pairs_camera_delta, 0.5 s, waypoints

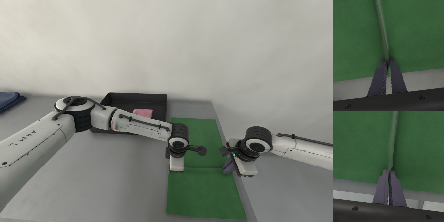R 278 274 517, -1 73 68, 7 -68 73, 5. L 41 266 525, 1 73 68, -7 68 -73, 11. Base. Head 6 43. Camera 569, 0 -73 -68

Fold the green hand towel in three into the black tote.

R: position x=+1 y=-3 z=+6 grip=+1 | L: position x=+0 y=-3 z=+6 rotation rx=+0.0 ry=-0.3 rz=-0.3 grip=-5 | base forward=+0 left=+0 turn_left=+0.0 | head pan=+0.1 tilt=+0.0
